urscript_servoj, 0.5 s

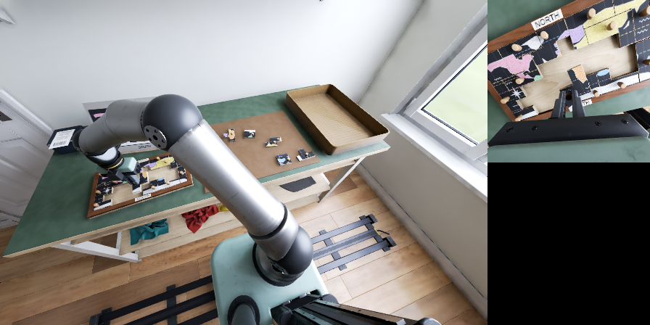R joints -37 42 17 80 -13 60 68, 444 450 67, 0 0 -100, -20 -98 0, 11. Torso joints 468. Base. Camera 3 128 630, 57 -18 -80, -30 -95 0
servoj([-0.6500, 0.7265, 0.2971, 1.4023, -0.2256, 1.0453, 1.1905])
rq_move(230)
set_torso([0.468])
set_base([0.000, 0.000, 0.0000])

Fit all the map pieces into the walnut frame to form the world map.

servoj([-0.6637, 0.7522, 0.2801, 1.4082, -0.2229, 1.0130, 1.2355])
rq_move(255)
set_base([0.000, 0.000, -0.0001])
